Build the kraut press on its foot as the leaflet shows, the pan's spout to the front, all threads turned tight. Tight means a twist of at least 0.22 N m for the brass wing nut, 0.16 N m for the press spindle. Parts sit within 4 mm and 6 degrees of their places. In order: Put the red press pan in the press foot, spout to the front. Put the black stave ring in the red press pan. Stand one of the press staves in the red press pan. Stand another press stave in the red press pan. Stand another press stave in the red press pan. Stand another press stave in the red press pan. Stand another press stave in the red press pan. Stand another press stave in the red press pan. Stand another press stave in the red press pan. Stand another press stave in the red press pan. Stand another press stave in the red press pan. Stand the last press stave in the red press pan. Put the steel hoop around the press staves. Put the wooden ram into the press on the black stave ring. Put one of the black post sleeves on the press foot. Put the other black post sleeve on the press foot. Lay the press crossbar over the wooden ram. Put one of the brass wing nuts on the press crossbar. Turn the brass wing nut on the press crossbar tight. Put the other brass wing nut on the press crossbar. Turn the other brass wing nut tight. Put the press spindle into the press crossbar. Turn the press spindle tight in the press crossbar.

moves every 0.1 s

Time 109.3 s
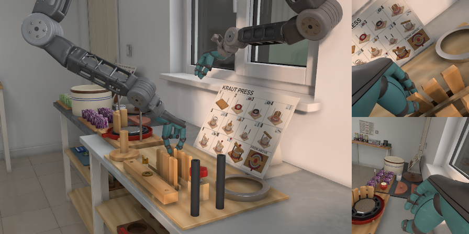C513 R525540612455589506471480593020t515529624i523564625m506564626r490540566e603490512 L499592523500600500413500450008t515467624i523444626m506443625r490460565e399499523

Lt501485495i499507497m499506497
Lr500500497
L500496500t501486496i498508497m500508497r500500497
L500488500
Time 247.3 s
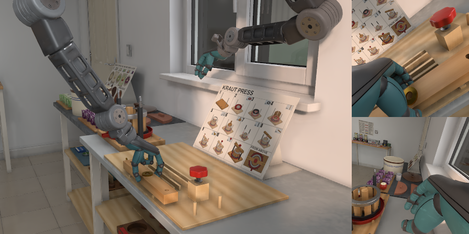C513 R525540612455589506471480594020t515529624i523564625m506564626r490540566e603490512 L478608505500600500413500451043t515482624i524425625m506424625r490460566e414482481

Lt500497500i500505500m500505500
Lt500499500i499500500m500501500
Lt501488498i499505499m500505498r500500499
Lt502476495i499510498m500510497r500500497
Lt503469491i499515497m500514495
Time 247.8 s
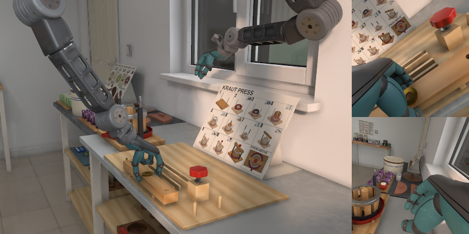C513 R525540612455589506471480594020t515529624i523564625m506564626r490540566e603490512 L478608505500600500413500451039t515480624i523426625m506426625r490460565e414482481

Lm500514495r500500497
Lt503470491i498517496m500516495r500500497
hold
Lr500500497
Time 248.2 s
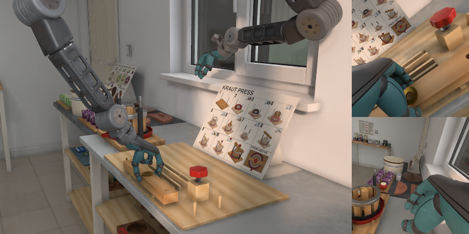C513 R525540612455589506471480594020t515529624i523564625m506564626r490540566e603490512 L478608505500600500413500451038t515480624i523427625m507427625r490460561e414482481

hold
Li499516496m499516495r500499497
L500496500
L500488500
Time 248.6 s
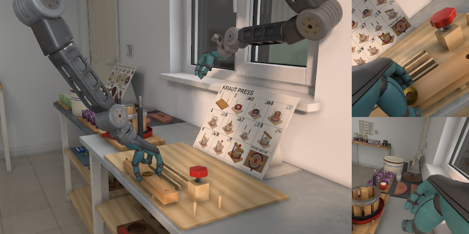C513 R525540612455589506471480594020t515529624i523564625m506564626r490540566e603490512 L478607505500600500413500451038t515480624i524427625m506427625r490459557e414482481

L498477505t502469491r500499499
L496466516
L493462529
L491467541
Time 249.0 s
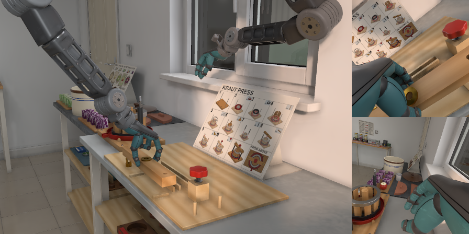C513 R525540612455589506471480594020t515529624i523564625m506564626r490540566e603490512 L477595511500600500413500451038t515480624i524427625m506427625r490458556e407475477

L489473548
L488476551
L488477550500499500500e478504517
L488477550e480505519
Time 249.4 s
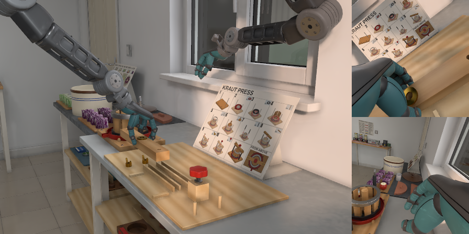C513 R525540612455589506471479594020t515529624i523564625m506564626r490540566e603490512 L472585531500600500413500451038t515480624i524427625m506427625r490458556e396476484

L489477551e480507523
L488476551
L488477550
L488477550
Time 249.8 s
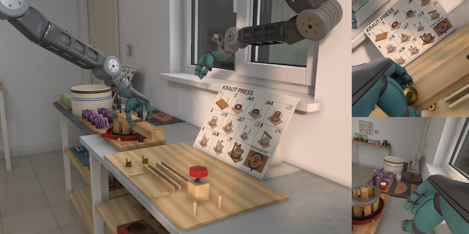C513 R525540612455589506471479594020t515529624i523564625m506564626r490540566e603490512 L466575552500600500413500450038t515480624i524427625m506427625r490458556e387479494

L488476550
L488476551
L488476550e487506532
L488477550e489505533
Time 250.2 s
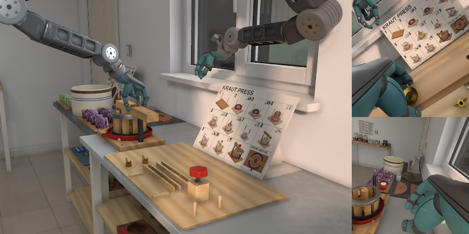C513 R525540612455589506471479594020t515529624i523564625m506564626r490540566e603490512 L461566573500600500413500451038t515480624i524427625m506427625r490458556e379481508

L489476550
L488477551
L488478551
L487479551
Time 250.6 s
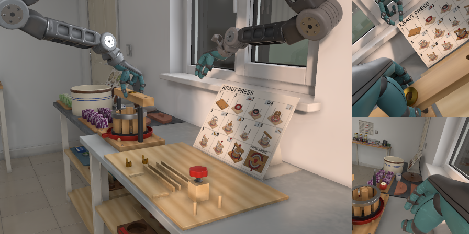C513 R525540612455589506471479594020t515529624i523564625m506564626r490540566e603490512 L456556594500600500413500451038t515480624i524427625m506427625r490458556e374482523

L487482553
L487487553e503505535
L488491554
L488494554t504469491r500499499
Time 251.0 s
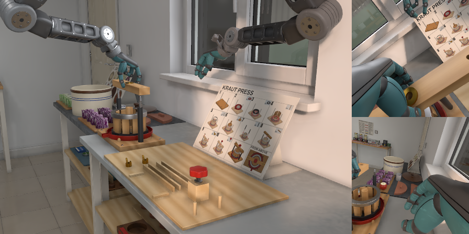C513 R525540612455589506471480594020t515529624i523564625m506564626r490540566e603490512 L451551616500600499413500451038t515480624i524427625m506427625r490458556e374484539

L488497551
L489500545
L492505533
L495511519
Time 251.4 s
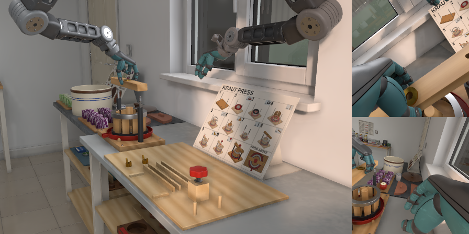C513 R525540612456589506471479594020t515529624i523564625m506564626r490540566e603490512 L446551635500600500413500451038t516480624i524427625m506427625r490457556e378486551

L498512507500499501500
hold
hold
hold
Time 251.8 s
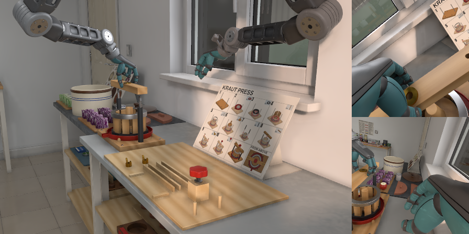C513 R525540612455589506471480594020t515529624i523564625m506564626r490540566e603490512 L445555637499600499413499450038t516480624i524427625m506427625r490457556e380487552

hold
L500500500500501500500
L501501500500502500500
L502503501500502500500t502469490
L502504501
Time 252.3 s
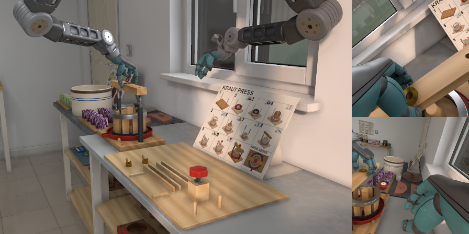C513 R525540612455589506471480594020t515529624i523564625m506564626r490540566e603490512 L446556637499600500412499452038t516480624i524427625m506427625r490457556e381487553

L501504500500501500500
L500504500
L500505500
L500505500
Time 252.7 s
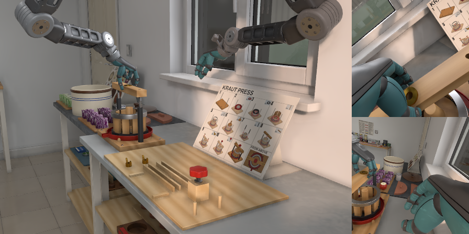C513 R525540612455589506471480594020t515529624i523564625m506564626r490540566e603490512 L446558637499600500412499453038t516480624i524427625m506427625r490457556e381488553

L500505500
L500504500
L500504500
L500505500
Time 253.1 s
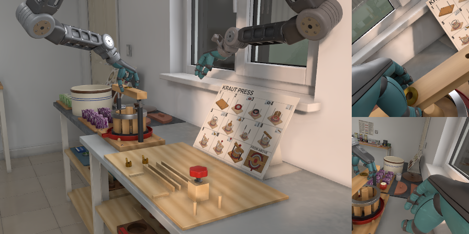C513 R525540612455589506471480594020t515529624i523564625m506564626r490540566e603490512 L446560637499600500412499453038t516480624i524427625m506427625r490457556e382488553

L500505500
L500504500
L500504500
L500505501
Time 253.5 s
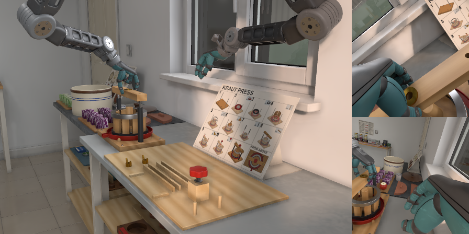C513 R525540612455589506471480594020t515529624i523564625m506564626r490540566e603490512 L446562637499600500412499453038t516480624i524427625m506427625r490457556e383489553

L500505500
L500504500
L500505500
L500505500
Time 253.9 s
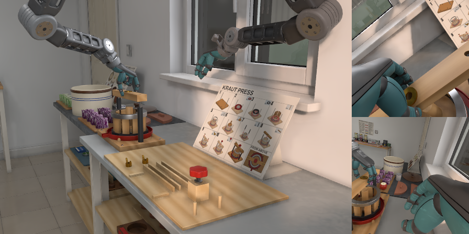C513 R525540612455589506471480594020t515529624i523564625m506564626r490540566e603490512 L446565637499600500412499452038t516480624i524427625m506427626r490457556e384490553

L500505500
L500499500
hold
hold
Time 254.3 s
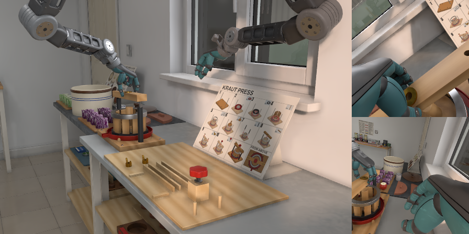C513 R525540612455589506471480594020t515529624i523564625m506564626r490540566e603490512 L446565637499600499412499452038t516480624i524427625m506427626r490457556e384490553

hold
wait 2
L500496499501500500500
L500493499
L500490499
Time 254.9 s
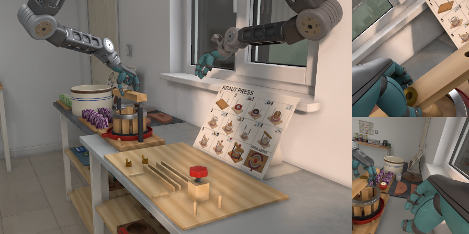C513 R525540612455589506471480594020t515529624i523564625m506564626r490540566e603490512 L446563637499600500412499452038t516480624i524427625m506427626r490457556e384489553

L500491500t501469491i499515497
L500494500
hold
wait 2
L499501500
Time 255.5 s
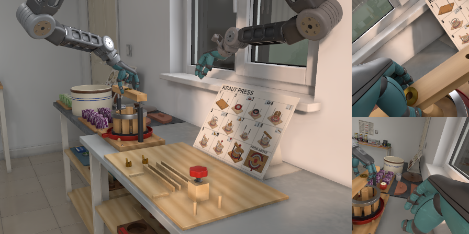C513 R525540612455589506471480594020t515529624i523564625m506564626r490540566e603490512 L446562637499600500412499452038t515480624i524427625m506427626r490457556e383489553

L499503500500499500500
L500504500
L500505500
L500505501
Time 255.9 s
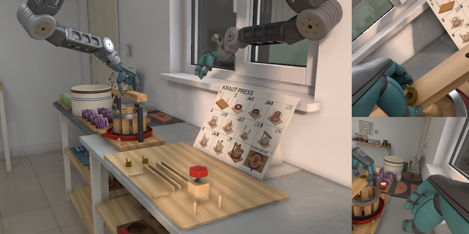C513 R525540612455589506471480594020t515529624i523564625m506564626r490540566e603490512 L446564637499600500413499451038t515480624i525427625m506427626r490457556e383489553

L500504500
L500504500
L500505500
L500506500
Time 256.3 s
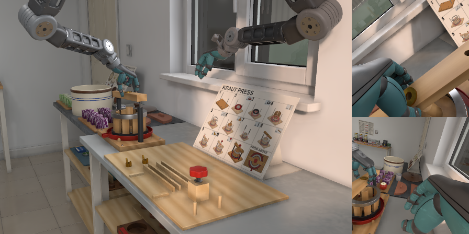C513 R525540612455589506471480594020t515529624i523564625m506564626r490540566e603490512 L446565637499600500413500451038t515480624i525427625m506427626r490457556e384490553

L500499500
hold
hold
hold
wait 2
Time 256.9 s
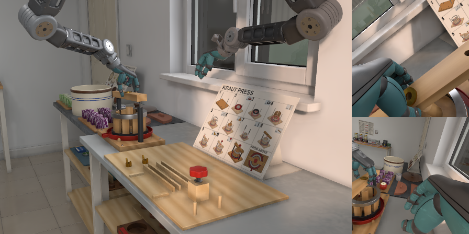C513 R525540612455589506471480594020t515529624i523564625m506564626r490540566e603490512 L446565637499600500413499451038t515480624i525427625m506427626r490457556e384490553

L500496499
L500492499500500499500
L500490499
L500488500t503469490i498516496
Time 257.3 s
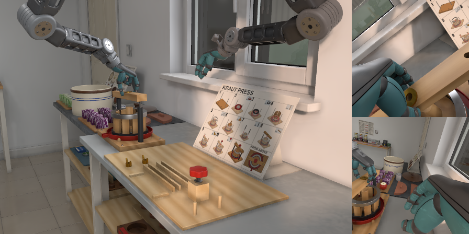C513 R525540612455589506471480594020t515529624i523564625m506564626r490540566e603490512 L446564637500600500413500451038t514479624i525426626m506426626r490457556e383489552

L500490501
L500492501
hold
hold
L500493500502500501500t505469491
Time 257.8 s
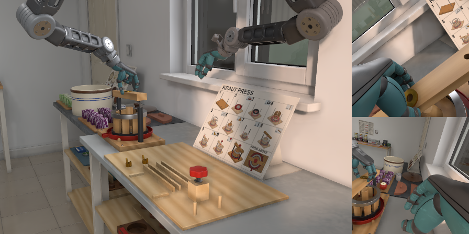C513 R525540612455589506471480594020t515529624i523564625m506564626r490540566e603490512 L446562637500600500413500451038t514479624i525426626m506426626r490457556e383489552

L501491500504500503500
L501489499505500504500
L501489499505500503500
L500494499503500502500t502476491i498516496m500515495
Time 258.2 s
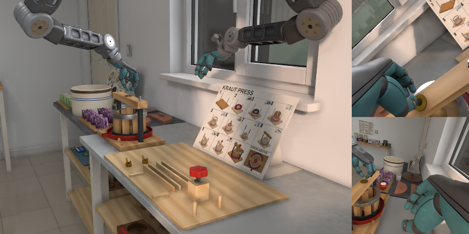C513 R525540612455589506471479594020t515529624i523564625m506564626r490540566e603490512 L446559637496600506413499451000t518454618i523440622m506441621r490457556e381488551

Lt500492497i499508498m500508498
L500501500t497516508i501495503m501495505r500503511
Lt497515508i501496503m500496505
Lt498511506i501498502m500498504
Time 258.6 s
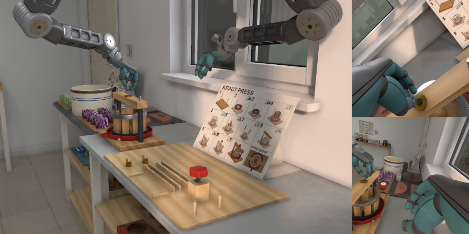C513 R525540612455589506471480594020t515529624i523564625m506564626r490540566e603490512 L446559636495600507413499451007t516462623i523439625m506441624r490460564e381488550

Lt499499502i500502501m500503501r500500502
Lt500495500i500504500m500504500
Lt500494500i500505500m500505500
L500498500t500495500i500505500m500505500
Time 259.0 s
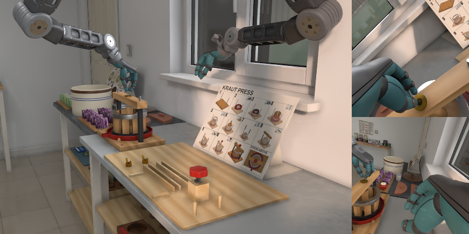C513 R525540612455589506471480594020t515529624i523564625m506564626r490540566e603490512 L446559636495600507413499451001t515460624i524442625m506445625r490460566e381488550

L500491500i500505500m500504500
L501484497t500507500i500497500m500493500
L504482487t500517500i500485500m500479501
L507485475t500518500m500483500
